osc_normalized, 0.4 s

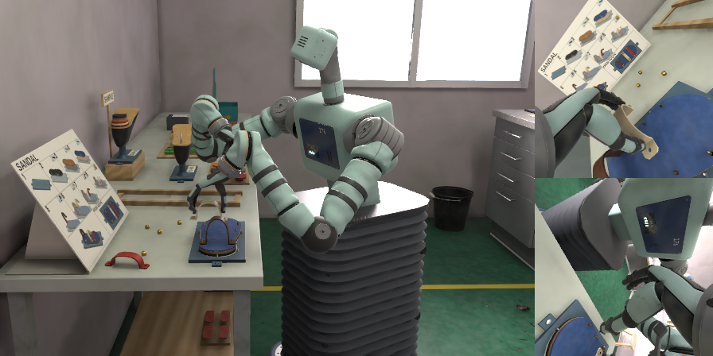R 365 -66 161, 20 46 -86, -90 43 2, 71, tips 13 -3 104, 18 81 105, 3 81 106. L 507 57 92, 1 -2 -100, -89 46 -2, 64, tips 13 -3 104, 18 -83 106, 3 -77 105. Base. Camera 1001 1307 548, -45 -85 -27, -88 47 1

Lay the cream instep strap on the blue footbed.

[-0.001, 0.002, 0.001, 0.000, 0.000, 0.000, -0.75, 0.000, 0.000, 0.000, 0.000, 0.000, 0.000, 0.000, 0.000, 0.000, -0.145, 0.056, -0.102, 0.003, -0.005, -0.010, -0.22, 0.000, 0.000, 0.000, 0.000, 0.000, 0.000, 0.000, 0.000, 0.000, 0.000, 0.000, 0.000]
